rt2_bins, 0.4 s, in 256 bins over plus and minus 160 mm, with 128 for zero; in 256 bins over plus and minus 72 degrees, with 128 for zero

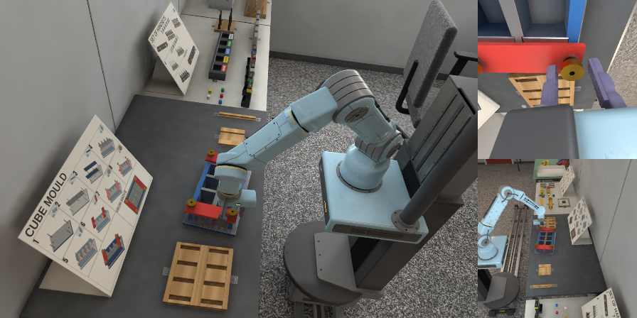R 518 263 93, 0 0 -100, -99 -11 0, 38. Base. Camera 511 857 928, -1 -70 -71, -99 -8 10

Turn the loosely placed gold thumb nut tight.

0 121 138 128 129 128 216 119 128 128 128
